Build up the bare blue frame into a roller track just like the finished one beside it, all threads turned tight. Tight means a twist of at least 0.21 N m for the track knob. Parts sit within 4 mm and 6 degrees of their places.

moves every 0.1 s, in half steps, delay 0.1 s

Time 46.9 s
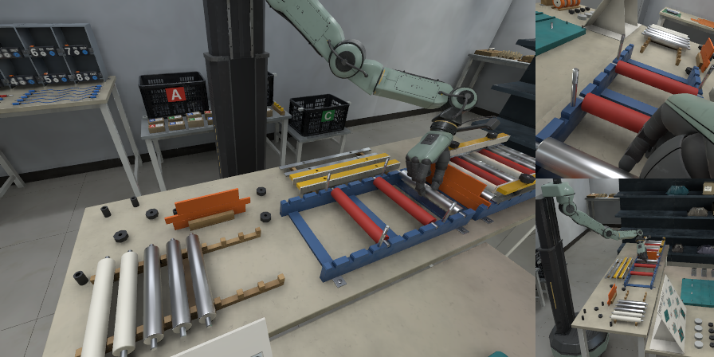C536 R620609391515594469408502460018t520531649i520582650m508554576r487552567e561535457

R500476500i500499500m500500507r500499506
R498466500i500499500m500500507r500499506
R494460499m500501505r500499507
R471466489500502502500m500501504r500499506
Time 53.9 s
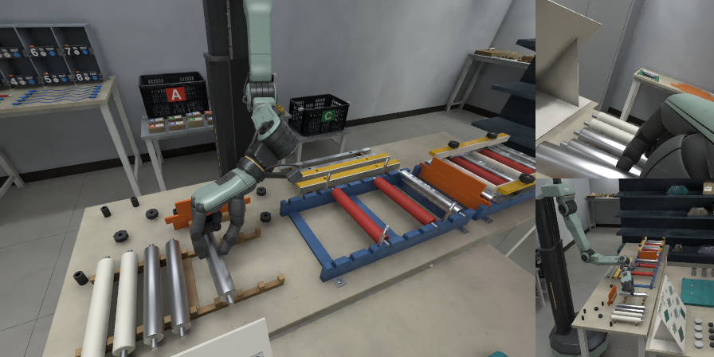C536 R477600327489590457412471462012t519534648i522578650m508552577r487550569e494565451

R617470547503498494500m500502499r500501499
R622474550503498494500
R624476550503498492500
R624476550503498492500
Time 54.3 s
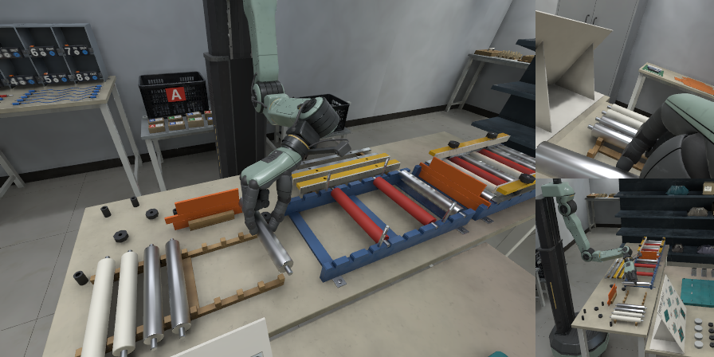C536 R503594338493591459412475460013t519534648i522578650m508554576r487551568e500566456

R624474550503498492500t505529490
R624476550503498492500
R624478552503498492500
R622480554503498494500
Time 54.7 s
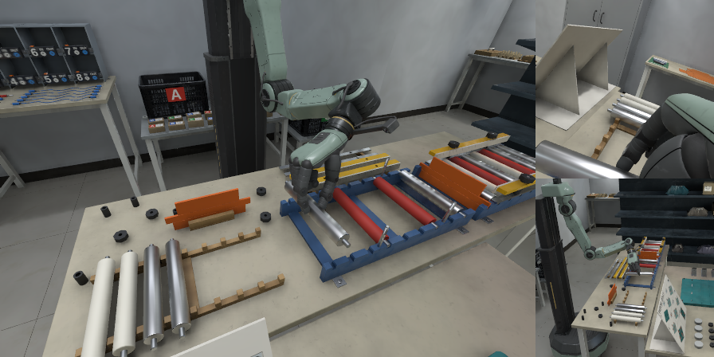C536 R530589349499592460411481458013t520534648i522578650m508554576r487551568e507565457

R622480552503498494500
R624482554503500492500
R624484554503500492500
R622488556503500492500t506529489
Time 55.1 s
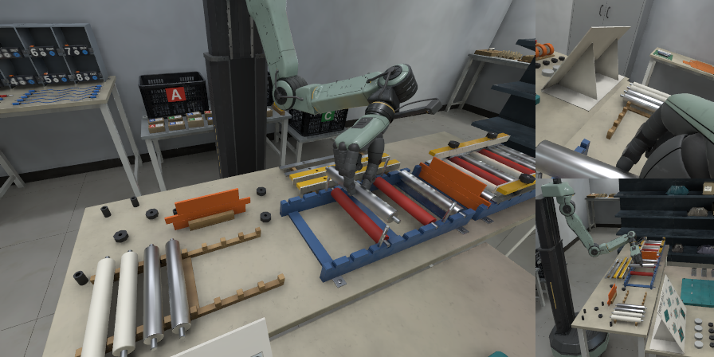C536 R556585361504592461410486458013t520534648i522578650m508554576r487551568e518562457

R622490556505502491500
R622492556505502493500
R622494556503502494500
R618500557505502491500
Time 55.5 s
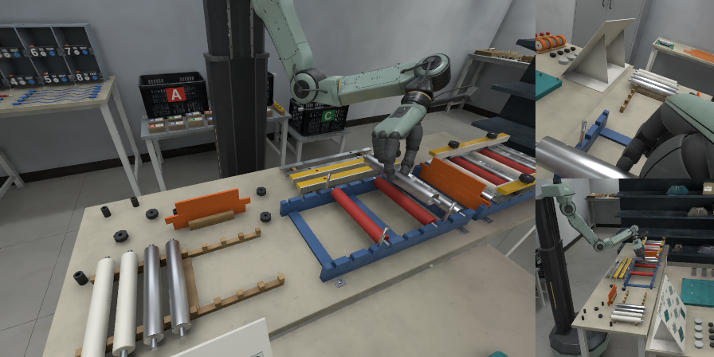C536 R583583374508593463409491459013t522535648i522578650m508554576r487551568e533556457

R610506551505502491500
R585518542507502491500
R561532530507500491500
R534554517505500493500
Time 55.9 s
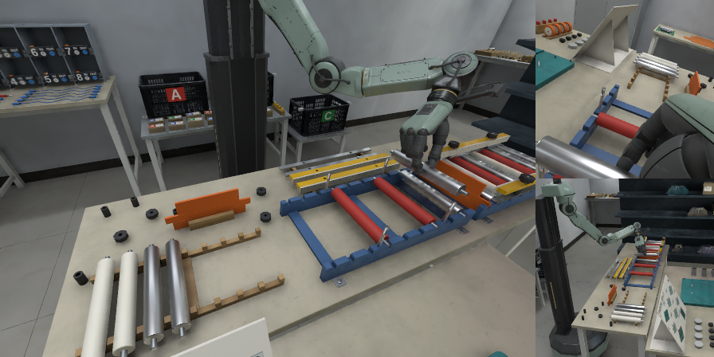C536 R605586384512594467408497460013t522535648i522578650m508554576r487551568e547548457

R513572507503500494500
R502570504504500496500
R498552502
R498526500
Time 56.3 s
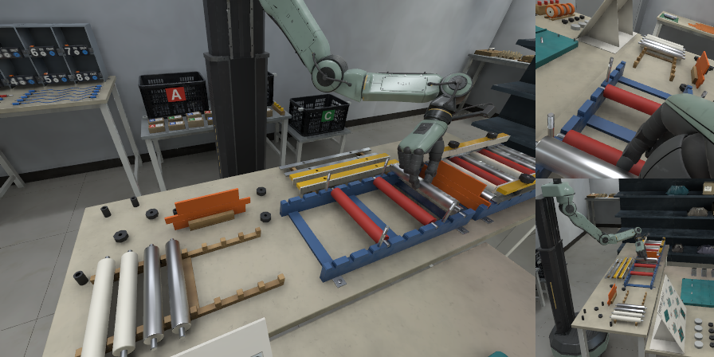C536 R608600386514594469408501461013t522535648i522578650m508554576r487551568e549546458

hold
R500498500
hold
R500500500
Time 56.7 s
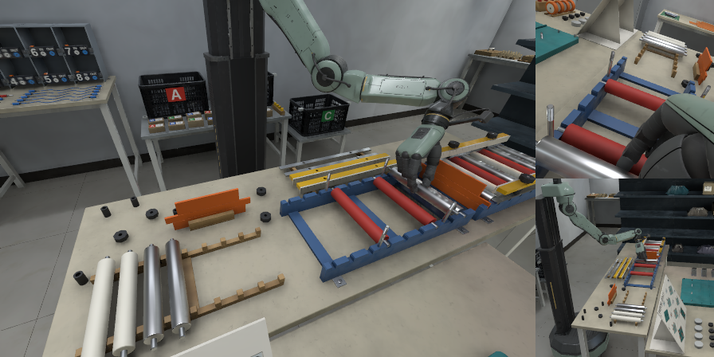C536 R608603386515594469408502460013t522535648i522578650m508554576r487551568e549546457

R498508500502500500500
R498518500504500502500
R498520500
R500518500
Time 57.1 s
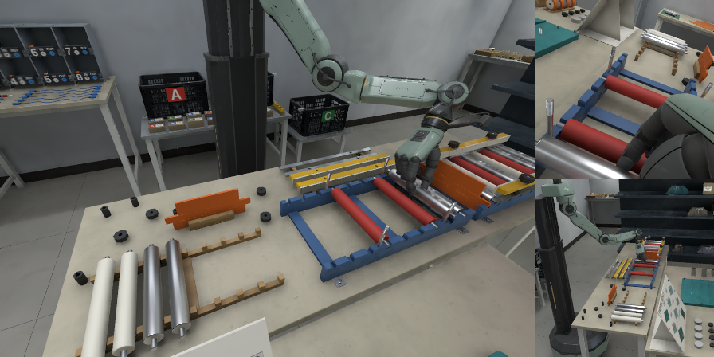C536 R608605386514595471408502461013t522535648i522578650m508554576r487551568e549546457

R498518502
R498516502
R500508500
hold
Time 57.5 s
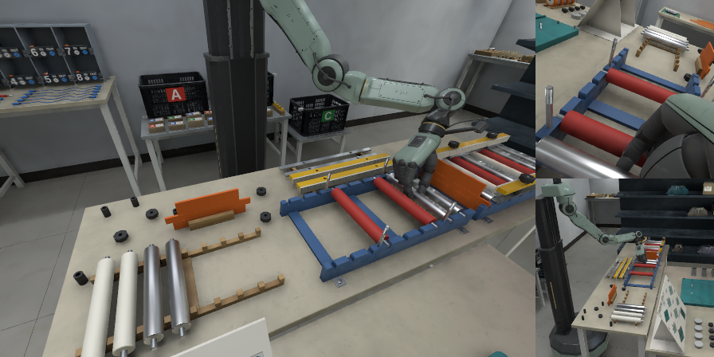C536 R607609386514595471408502461013t522535648i522578650m508554576r487551568e549546457

hold
hold
R498500502
hold
hold
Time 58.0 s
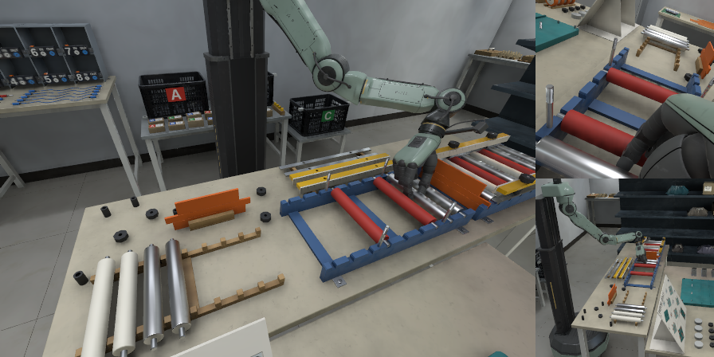C536 R607609386514595471408502461013t522535648i522578650m508554576r487551568e550546457

hold
Rt501515496i501484496
Rt499500500i500499500
Rt500499500i500501500
hold
Rt501500500
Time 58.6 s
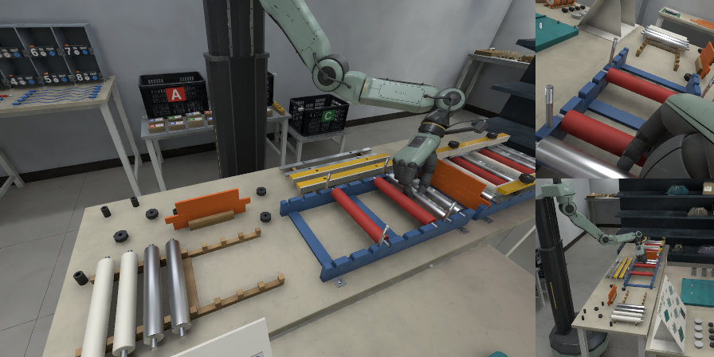C536 R607609386514595471408502461015t522533649i522580651m508554576r487551568e549546457

Rt500499500i500500499
Rt500497500i500502500
Ri500503500
R500494500i500503500
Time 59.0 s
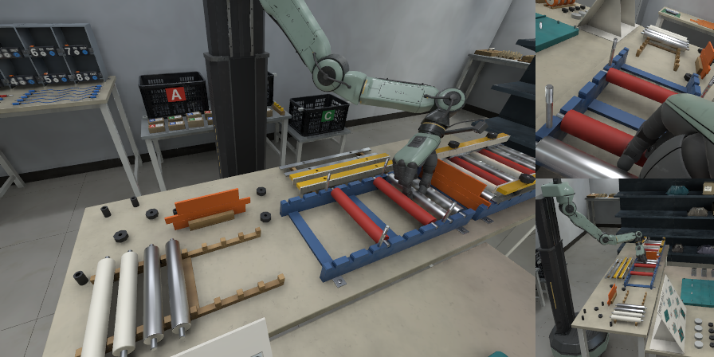C536 R607609386514595471408502460018t522531648i522581650m508554576r487551568e549546457

R500484500
R500470500m500499502r500499502
R500460500t499500500i499499500m500499506r500498506
R485462493t498500500i498499500m500500507r500499506
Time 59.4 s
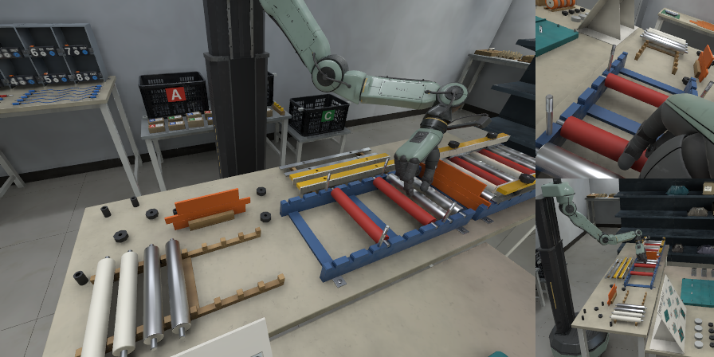C536 R607605386514595471408502460020t522530648i522584650m508554577r487551569e549546457

R460472482498500502500m500500507r500499507
R431484469496500504500m500500503r500499506
R401494456497502506500m500500503r500499505
R386498449497500506500m500500503
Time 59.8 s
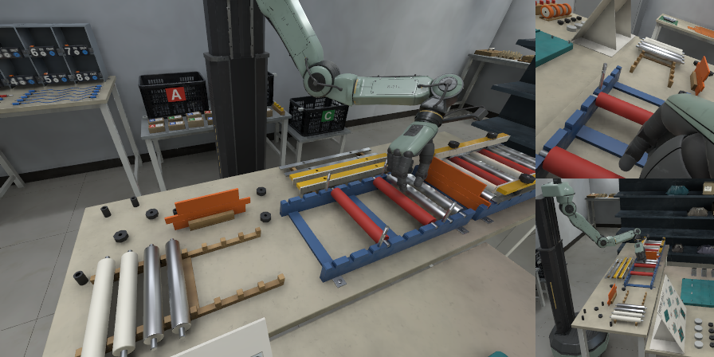C536 R596599382512594470408499460020t520529648i520583650m508553584r487549577e543551457

R382500447497500508500
R382502447495500509500m500500502r500500501
R384502447495500509500m500500502
R384502447495500507500
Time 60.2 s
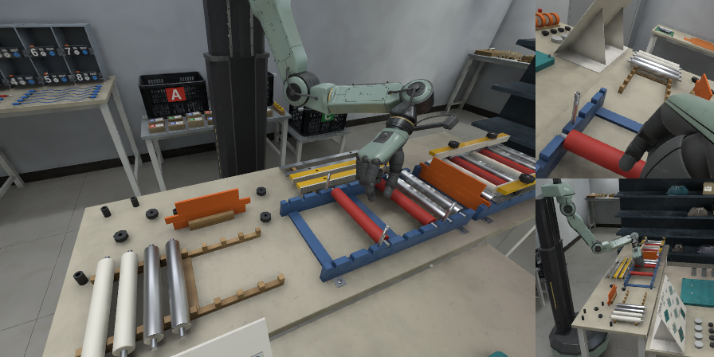C536 R570599370508594468409494460020t520530648i520583650m508553587r487549579e528559457

R382502447495502507500m500500502
R382502449497502508500m500499501
R384502449497500508500
R386504447495500507500
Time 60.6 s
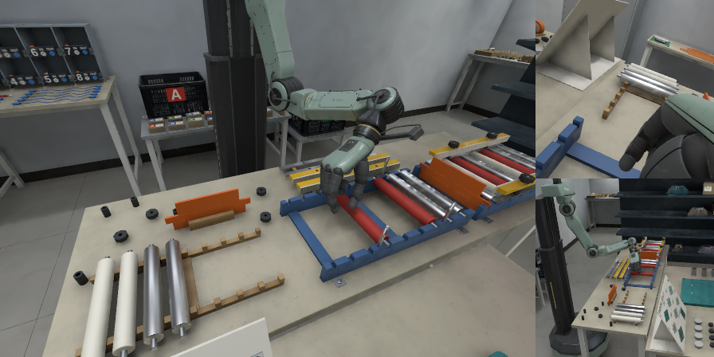C536 R545600358503594466409489460019t520530648i520583650m508553589r487549580e515564458

R384504447495500507500
R384502447495502509500
R384504447495502509500
R384504447495500509500
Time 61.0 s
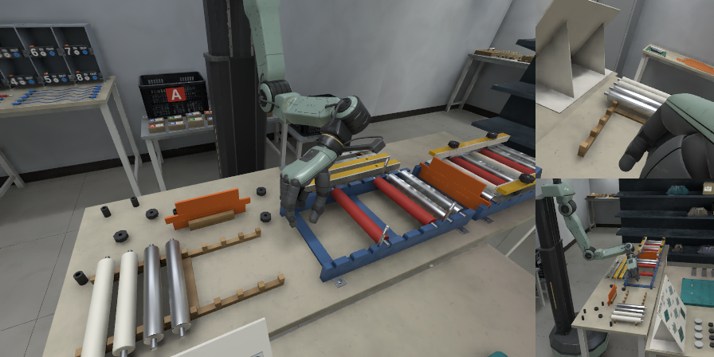C536 R519600347498593463409483461019t520530648i520583650m508552589r487549580e506566458

R384504447495500507500
R384506447495500507500
R384508447495500509500
R384508445495500509500
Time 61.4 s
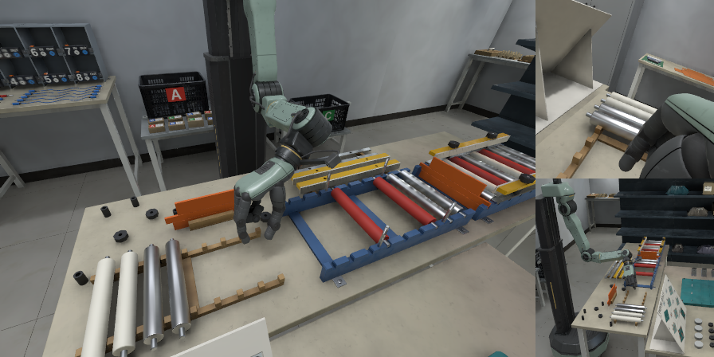C536 R493601335494592461411478461019t520530648i520583650m508552589r487549580e499566456

R384508445495500507500
R390512449495500507500
R399514454495502507500
R418514462497502506500
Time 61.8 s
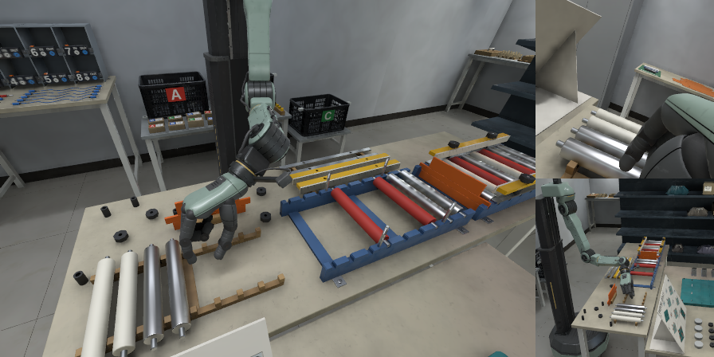C536 R468604324490590459412472462019t520530648i520583650m508552589r487549580e493564449

R443516473496500504500
R470514485
R489506493
hold
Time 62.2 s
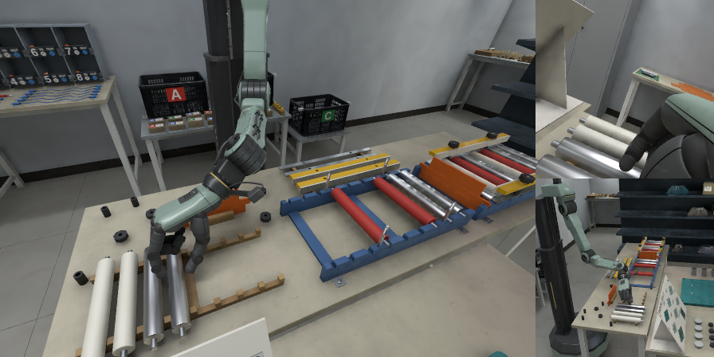C536 R457607319488589457413470462019t520530648i520583650m508552589r487549580e489562445

hold
hold
R500510500500500502500
R500520500
R502526500
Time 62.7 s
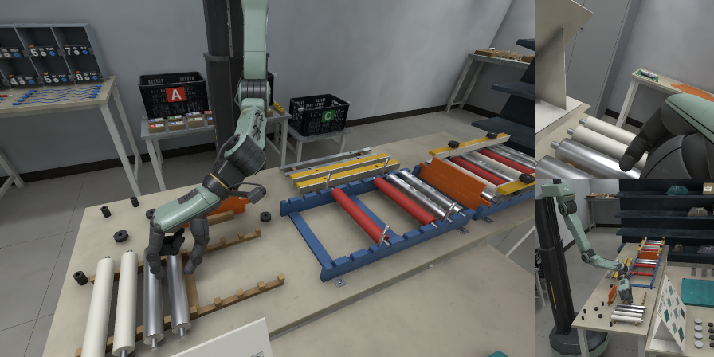C536 R457607319487589457413469462019t520530648i520583650m508552589r487549580e489562444

R500526500
R500520500
R500514500
R500508500
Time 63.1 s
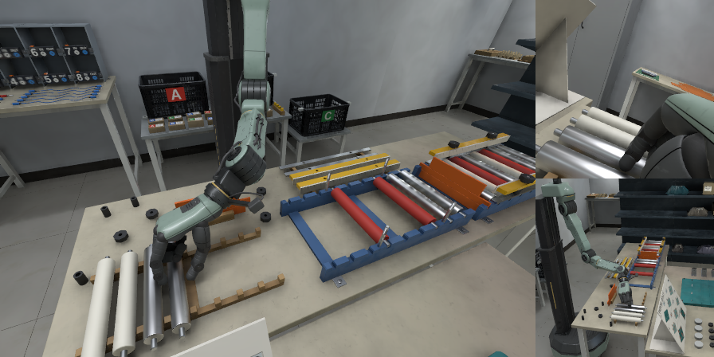C536 R457613318486589457413469462019t520530648i520583650m508552589r487549580e489562444

hold
hold
hold
Rt500503500i500496500
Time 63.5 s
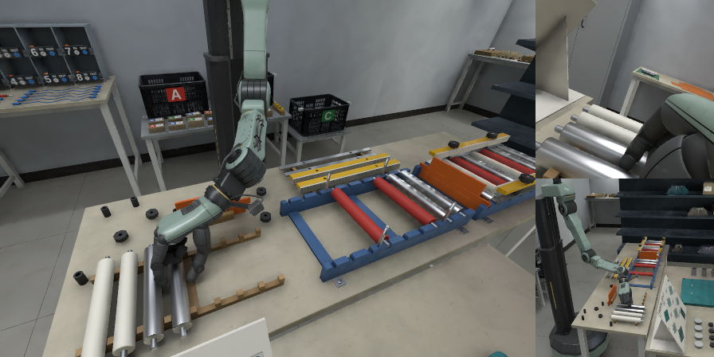C536 R457614318487589457413469462019t520530648i520583650m508552589r487549580e489562443

Rt499504500i500495500
Ri500495500
Rt500504500i500500499
Rt501504499i501493498
Rt502516496i503482495m500500497r500500497
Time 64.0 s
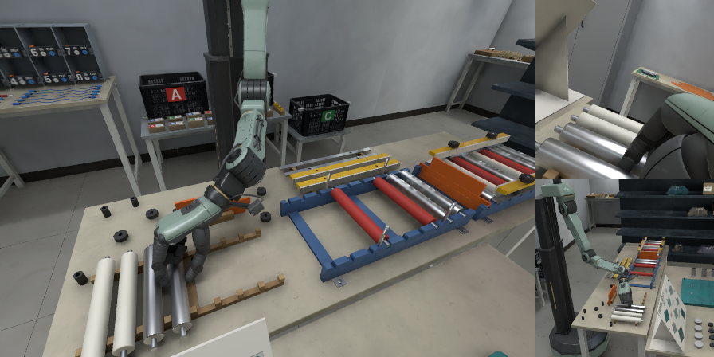C536 R457614318486589457413469462015t519532649i520580650m508552589r487549580e489562443

Rt503526492i505471491m500500496r500500496
Rt503528490i505470489
R502496502t503529490i505470489m500500496r500500497
R502490500m500500496r500500497
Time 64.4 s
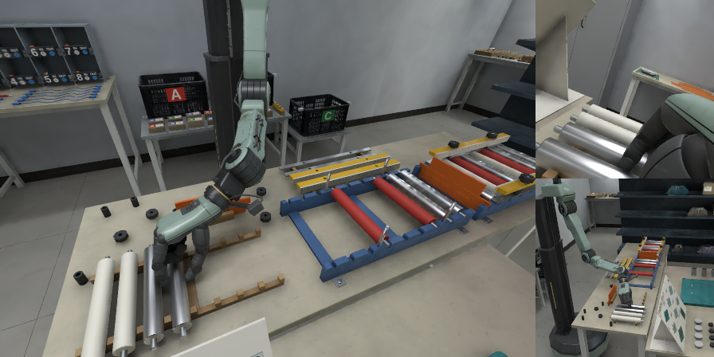C536 R457614318486589457413469462012t520534648i521578650m508552586r487549576e489562443

R502480500m500500496r500500497
R502470500m500500496r500500497
R515462507m500500496r500501497
R536456517502500498500
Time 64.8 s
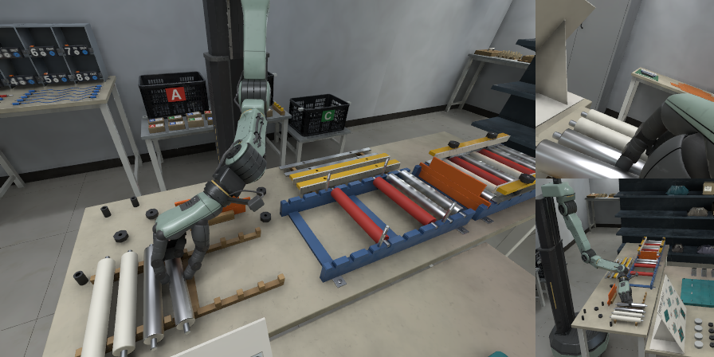C536 R457610318486589457413469462012t519534648i524578650m508552581r487549573e489562444

R565454530503500494500m500501497r500501497
R595456543503500492500
R612460551503498492500
R618464555503498490500t506529490m500501499r500501498
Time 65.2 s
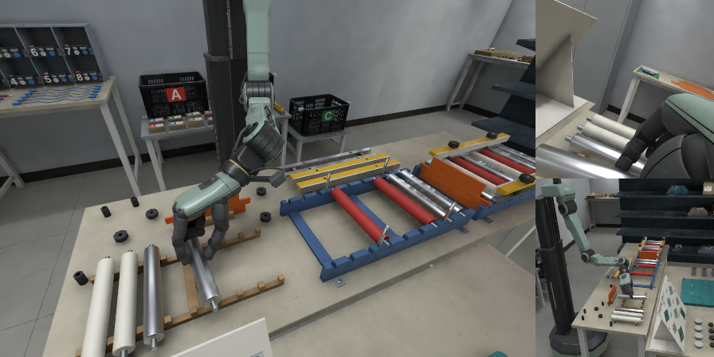C536 R470601325490590458412473462012t518534648i524578650m508553577r487550569e493564449

R620466554505498489500
R620470554505498491500
R620470552505500491500
R620470554505500489500
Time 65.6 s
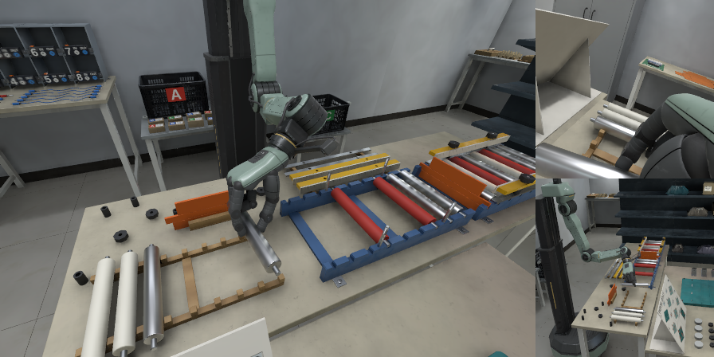C536 R497593337496592460411479460013t519534648i524578650m508554576r487551567e499566456

R622470554505498489500
R622470554505498491500t507529490i502471489r500501500
R622474552505498491500
R624480554507500489500
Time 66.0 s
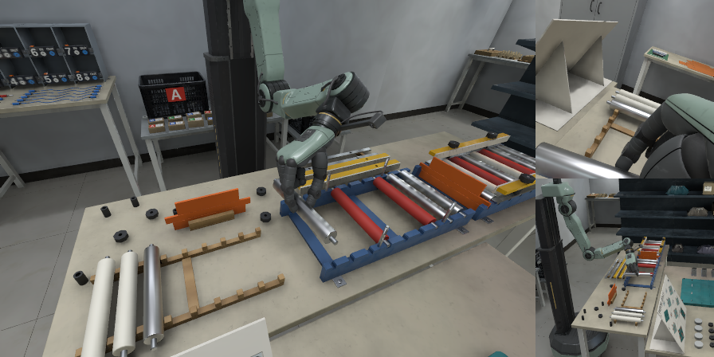C536 R523587349502593463410486459013t520534648i524578650m508554576r487551567e506565457

R620490554507500489500
R616502551505500489500
R609518547505500489500
R601532542505502491500
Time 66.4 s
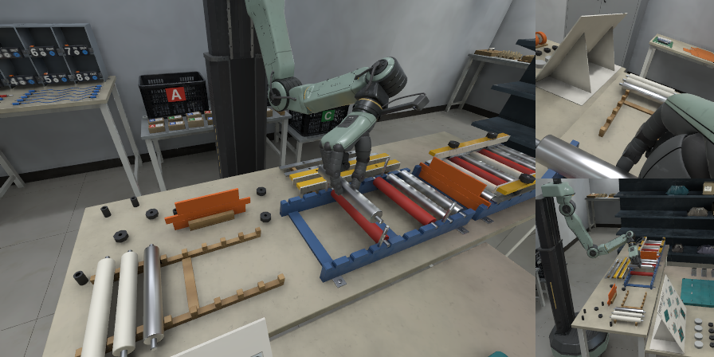C536 R549585361509594466409494459013t522534649i522578650m508554576r487552567e516563457

R586546536505502491500
R569556529505500491500
R548558521503500494500
R527552513
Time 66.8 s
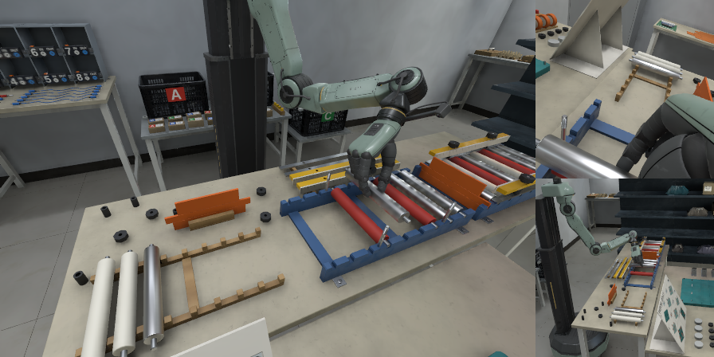C536 R568594369514594469408500460013t522534649i522578650m508554576r487552567e523561457

R511536505
R502516502
hold
hold
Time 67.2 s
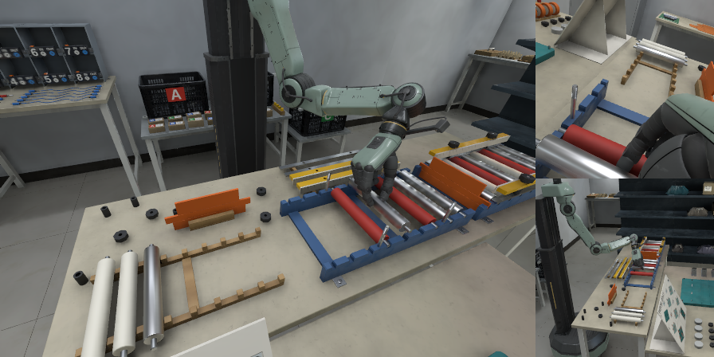C536 R572603371515594469408501460013t522534649i522578650m508554576r487552567e524561458

R498508500504498500500
R496518500506494501500
R498520500
R498518500
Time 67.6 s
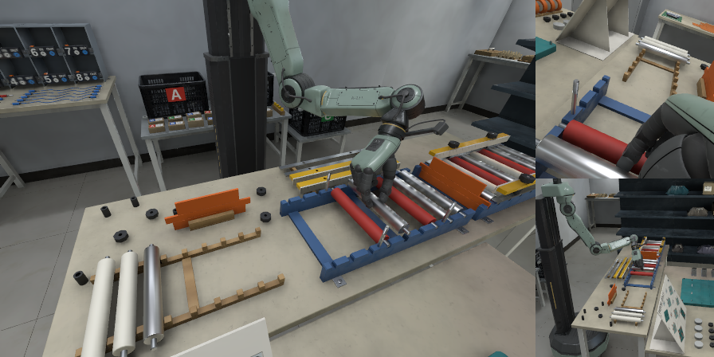C536 R572605371515595472409502459013t522534649i522578650m508554576r487552567e523561458

R500516500
R500516500
hold
hold
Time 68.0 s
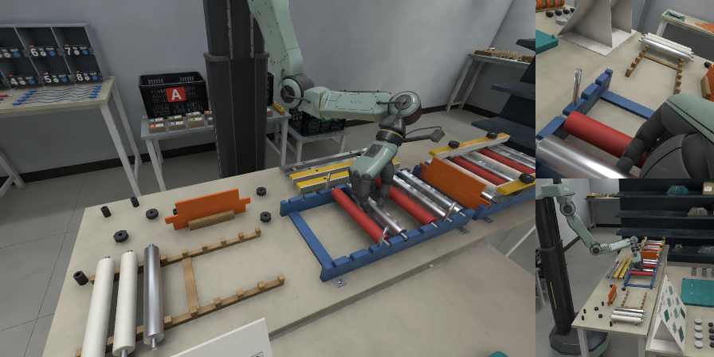C536 R572609371515595472409502458013t522534649i522578650m508554576r487552567e523561458

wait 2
R500500500t501515496i501485496
Rt500499500i500499500
Ri500501500
hold
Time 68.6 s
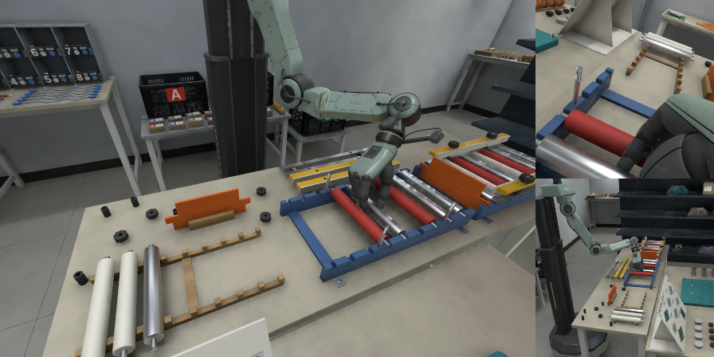C536 R572609371515595472409502458015t522533649i522579650m508554576r487552567e523561458

Rt501500500
Rt500499500i500501500
Rt500498500i500502500
Rt500498500
Ri500502500
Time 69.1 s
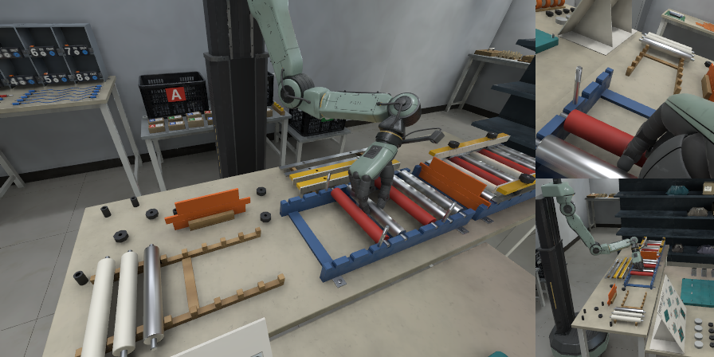C536 R572609371515595472409502458017t522531649i522581650m508554576r487552567e523561458

hold
R498494500
R498484500
R500470500t499500500m500499504r500498503
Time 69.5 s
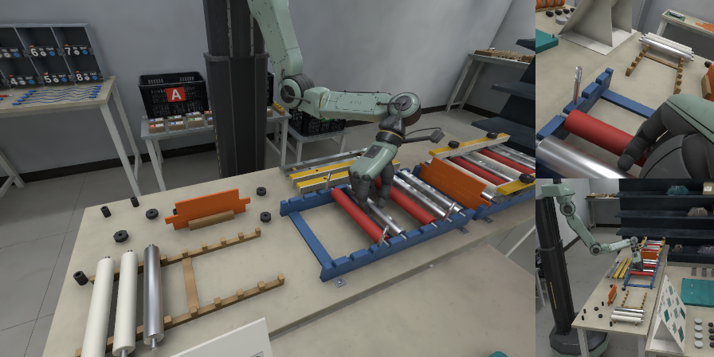C536 R572609371515595472409502458019t522530649i522582650m508554576r487552567e523561458

R500460500i499500500m500500507r500497507
R485460493t498500500i498500500m500500507r500497509
R460470482498500502500t498500500m500500507r500498507
R431480469496500504500m500499506r500500505
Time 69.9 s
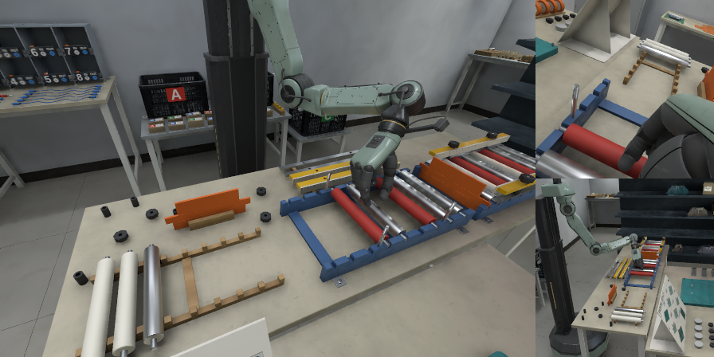C536 R570601370515595472409502458020t521530649i521583650m508554582r487549574e523561458

R403488455497502506500m500499505r500500503
R386494449497502508500r500500502
R382498447495500509500m500500502
R382498449493500509500r500500501
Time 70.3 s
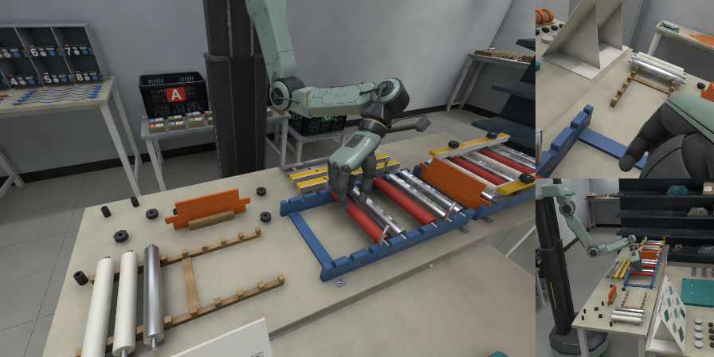C536 R551598361511595470409497458019t520530649i520583650m508552588r487548579e515564458

R382500449495502511500
R384500447495502511500
R384502447495502509500
R382504447493502509500
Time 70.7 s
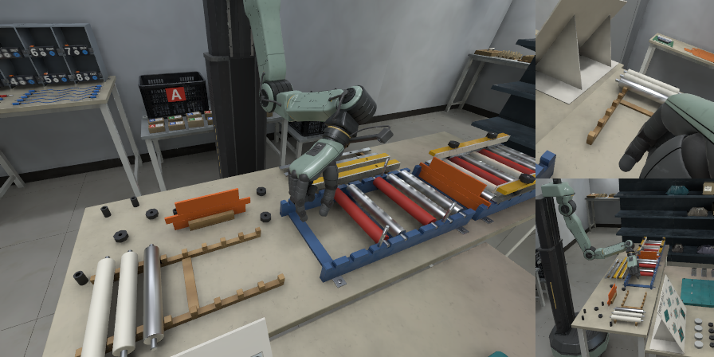C536 R525598349505594467409490459019t520530649i520583650m508552589r487548580e506566457

R382504447493500509500
R382506449493500509500
R384506447493502509500
R384508447495502511500
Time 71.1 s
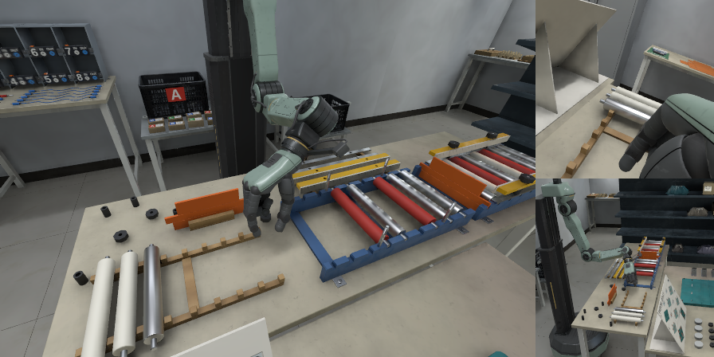C536 R499599338500593464410484459019t520530649i520583650m508552589r487548580e499566456

R384510447495502511500
R384514447493500509500
R384514447493500509500
R388516449495502509500
